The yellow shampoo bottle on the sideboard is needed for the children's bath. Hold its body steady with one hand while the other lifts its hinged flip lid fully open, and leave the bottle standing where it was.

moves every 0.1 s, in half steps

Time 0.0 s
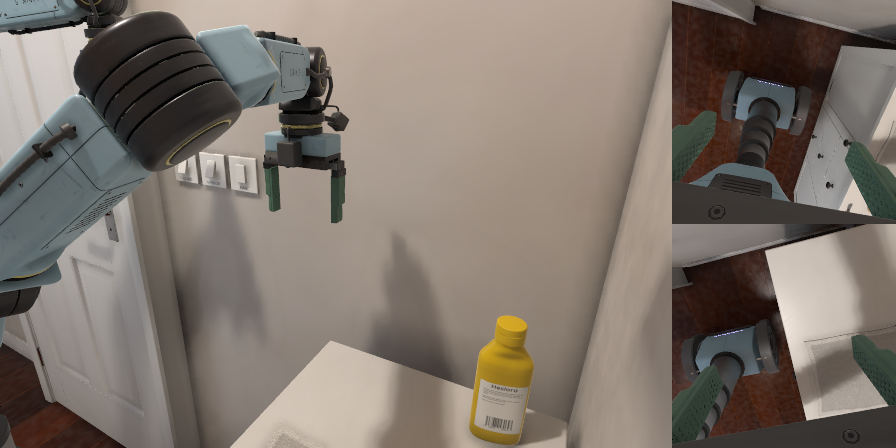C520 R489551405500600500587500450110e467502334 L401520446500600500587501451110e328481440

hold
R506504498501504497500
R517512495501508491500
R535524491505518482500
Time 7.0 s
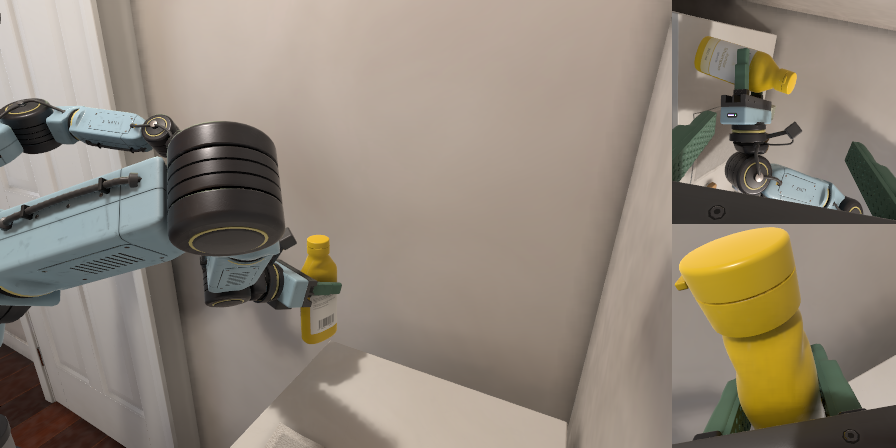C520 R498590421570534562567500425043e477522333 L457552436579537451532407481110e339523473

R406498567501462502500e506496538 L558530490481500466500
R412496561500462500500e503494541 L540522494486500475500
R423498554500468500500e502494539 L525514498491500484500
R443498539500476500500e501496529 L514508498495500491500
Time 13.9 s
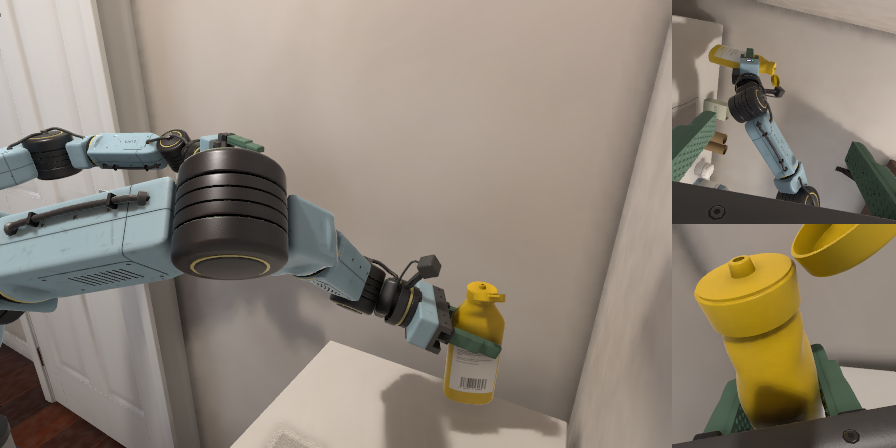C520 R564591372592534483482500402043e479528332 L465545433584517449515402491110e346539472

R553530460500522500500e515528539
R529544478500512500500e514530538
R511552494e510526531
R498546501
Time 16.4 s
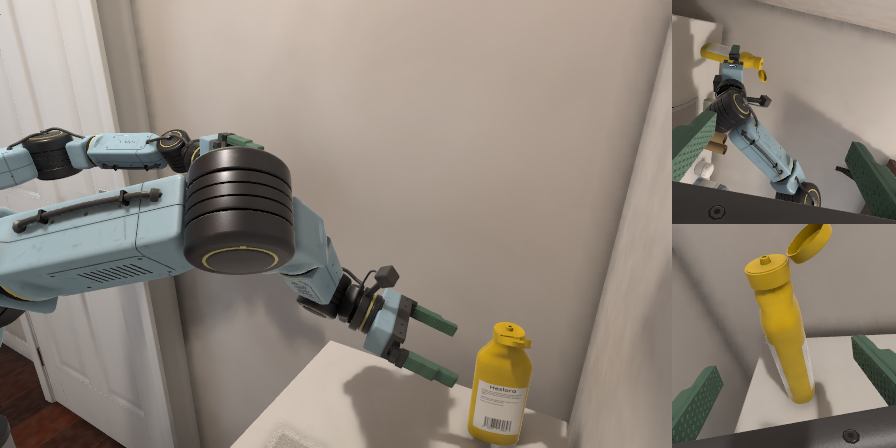C520 R547596374590534474472500404110e480528335 L465545433584517449515402491110e346539472

R477492507
R489496504
hold
hold
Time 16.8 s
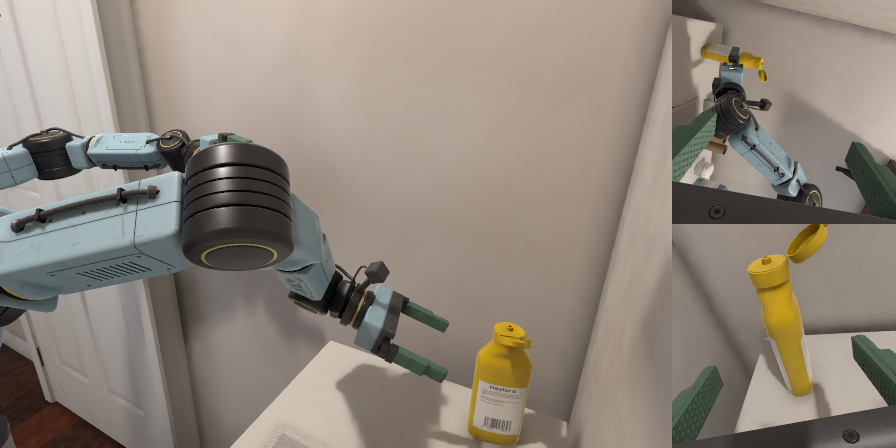C520 R544595375590534474472500404110e479527335 L465545433584517449515402491110e346539472

hold
hold
hold
hold
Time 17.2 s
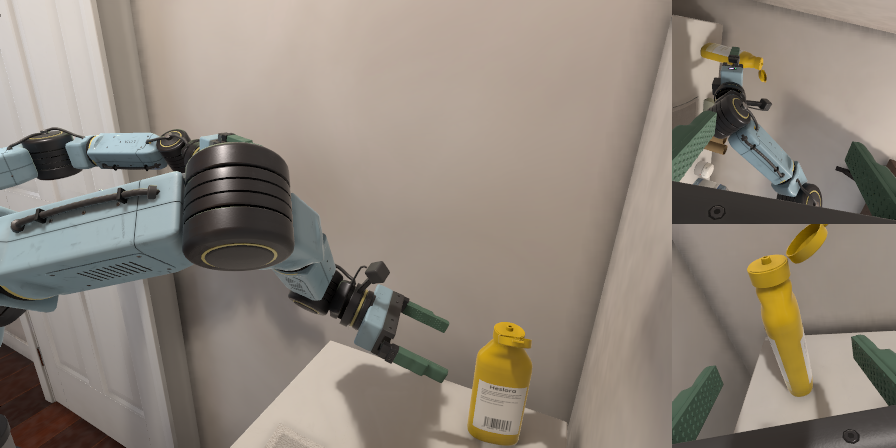C520 R544595375590534474472500404110e479527335 L465545433584517449515402491110e346539472

hold
hold
hold
hold
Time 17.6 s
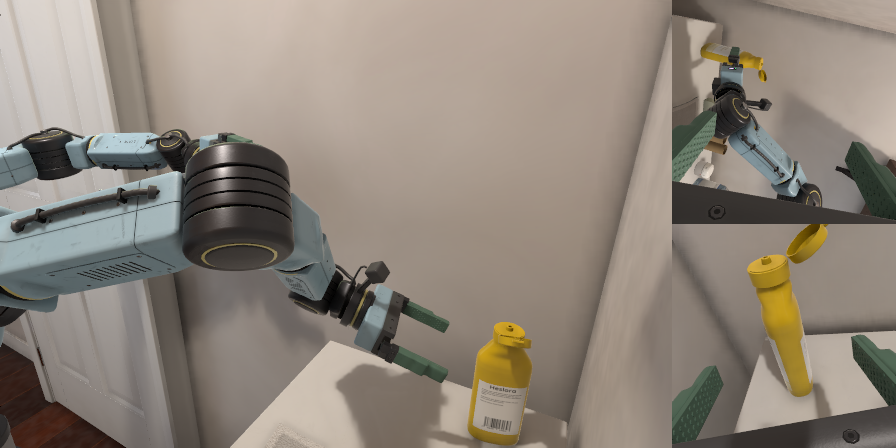C520 R544595375590534474472500404110e479527335 L465545433584517449515402491110e346539472

done
